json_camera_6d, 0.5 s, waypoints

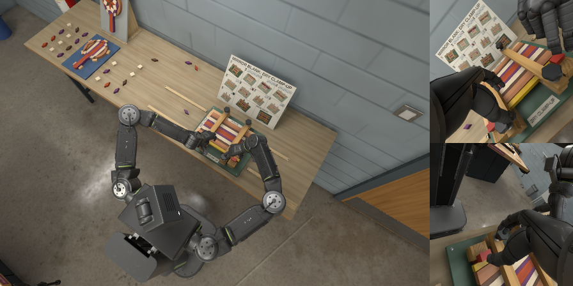R 101 77 1276, 1 40 92, -100 3 0, 50, tips 13 8 105, 20 70 106, 5 70 105, -8 34 55, -18 33 49. L -29 -1 1312, 1 39 92, -68 67 -28, 50, tips 12 -7 105, 20 -70 105, 5 -71 105, -8 -34 55, -18 -33 50. Base. Camera 1355, 0 -39 -92
{"right": {"position": [0.101, 0.077, 1.276], "rotation": [0.025, 0.917, -0.397, -1.000, 0.026, -0.003], "gripper": 0.050, "thumb": [0.013, 0.008, 0.105], "index": [0.020, 0.070, 0.106], "middle": [0.005, 0.070, 0.105], "ring": [-0.008, 0.034, 0.055], "little": [-0.018, 0.033, 0.049]}, "left": {"position": [-0.029, -0.001, 1.312], "rotation": [0.729, 0.627, -0.276, -0.685, 0.673, -0.280], "gripper": 0.050, "thumb": [0.012, -0.007, 0.105], "index": [0.020, -0.070, 0.105], "middle": [0.005, -0.071, 0.105], "ring": [-0.008, -0.034, 0.055], "little": [-0.018, -0.033, 0.050]}, "base": [0.000, 0.000, 0.000]}

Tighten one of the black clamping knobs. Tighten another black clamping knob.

{"right": {"position": [0.102, 0.077, 1.277], "rotation": [0.023, 0.918, -0.397, -1.000, 0.025, -0.002], "gripper": 0.050, "thumb": [0.013, 0.008, 0.105], "index": [0.020, 0.071, 0.106], "middle": [0.005, 0.071, 0.105], "ring": [-0.008, 0.034, 0.055], "little": [-0.018, 0.033, 0.049]}, "left": {"position": [-0.024, 0.001, 1.310], "rotation": [0.834, 0.504, -0.224, -0.552, 0.768, -0.324], "gripper": 0.051, "thumb": [0.012, -0.007, 0.105], "index": [0.020, -0.070, 0.105], "middle": [0.005, -0.071, 0.106], "ring": [-0.009, -0.034, 0.055], "little": [-0.017, -0.033, 0.049]}, "base": [0.000, 0.000, 0.000]}
